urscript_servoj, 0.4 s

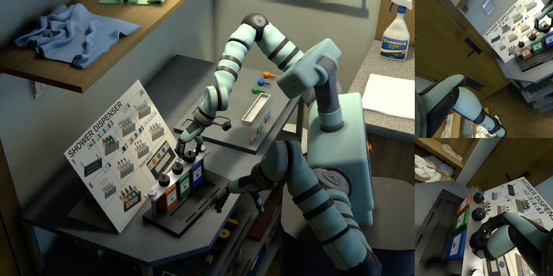R joints 138 54 -111 117 94 -48 80, 497 -19 131, -1 0 -100, 85 53 -1, 26, tips 12 22 104, 20 60 105, 5 60 104. L joints 130 132 -62 128 156 -120 72, 301 383 315, 0 0 -100, -100 0 0, 81, tips 13 10 103, 18 -89 104, 3 -90 105. Torso joints 159. Base. Camera 203 1410 1329, 13 -78 -61, -99 -15 -2
servoj([2.4055, 0.9406, -1.9371, 2.0360, 1.6445, -0.8406, 1.3949]) # right
rq_move(173) # right
set_thumb([0.012, 0.022, 0.104]) # right
set_index([0.020, 0.060, 0.105]) # right
set_middle([0.005, 0.060, 0.104]) # right
servoj([2.2744, 2.2951, -1.0848, 2.2347, 2.7222, -2.0975, 1.2626]) # left
rq_move(0) # left
set_thumb([0.013, 0.010, 0.103]) # left
set_index([0.018, -0.089, 0.104]) # left
set_middle([0.003, -0.090, 0.105]) # left
set_torso([0.159])
set_base([0.000, 0.000, 0.0000])

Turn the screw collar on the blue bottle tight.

servoj([2.6232, 0.6445, -2.0938, 1.9500, 1.9086, -1.2028, 2.2923]) # right
rq_move(216) # right
set_thumb([0.013, 0.025, 0.103]) # right
set_index([0.020, 0.058, 0.104]) # right
set_middle([0.005, 0.057, 0.104]) # right
servoj([2.2742, 2.2933, -1.0862, 2.2341, 2.7201, -2.0960, 1.2623]) # left
set_base([0.000, 0.000, 0.0002])
